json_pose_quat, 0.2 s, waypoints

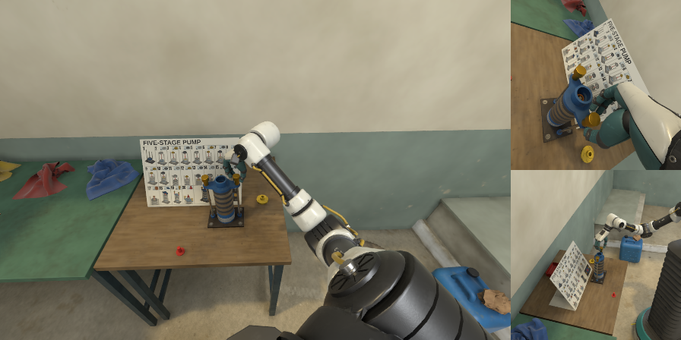R 518 -384 243, 0 0 -100, 98 18 0, 31, tips 16 23 125, 24 69 125, 6 69 125, -10 41 59, -22 41 53. Base. Head -42 41. Camera 54 -62 756, 57 -50 -65, -67 -75 0
{"arm": {"position": [0.518, -0.384, 0.243], "rotation": [0.000, -0.640, -0.768, -0.001], "gripper": 0.031, "thumb": [0.016, 0.023, 0.125], "index": [0.024, 0.069, 0.125], "middle": [0.006, 0.069, 0.125], "ring": [-0.010, 0.041, 0.059], "little": [-0.022, 0.041, 0.053]}, "base": [0.000, 0.000, 0.000], "head": [-0.728, 0.709]}

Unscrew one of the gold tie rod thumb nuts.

{"arm": {"position": [0.519, -0.383, 0.244], "rotation": [0.000, -0.806, -0.592, 0.002], "gripper": 0.032, "thumb": [0.015, 0.023, 0.125], "index": [0.024, 0.070, 0.125], "middle": [0.006, 0.070, 0.125], "ring": [-0.010, 0.040, 0.064], "little": [-0.022, 0.040, 0.057]}}
